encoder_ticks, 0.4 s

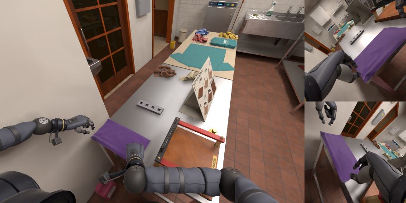R joints 40 0 -96 106 -8 -88 80, 337 171 87, 18 11 -98, 90 38 21, 5, tips 15 32 125, 15 61 125, 6 44 74, -10 40 66, -22 39 59. L joints -46 78 13 97 136 -24 -77, 411 453 87, 17 -12 -98, -82 54 -21, 5, tips 15 -32 124, 15 -61 125, 6 -44 74, -10 -41 66, -21 -39 60. Torso joints 801. Base. Head 14 45. Camera 128 20 695, 69 17 -71, 24 -97 0
2506,2052,954,3254,1962,1052,2955,5,15,32,125,15,61,125,6,44,74,-10,40,66,-22,39,59,1528,2940,2192,3154,3593,1772,1176,5,15,-32,124,15,-61,125,6,-44,74,-10,-41,66,-21,-39,60,801,0,0,2048,2207,2559

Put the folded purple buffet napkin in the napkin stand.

2529,2050,934,3254,1977,1049,2980,5,15,32,125,15,61,126,6,43,75,-10,40,66,-21,39,60,1532,2939,2188,3153,3594,1771,1174,5,15,-31,124,15,-62,125,6,-43,74,-10,-40,66,-21,-40,59,801,0,0,2048,2208,2559
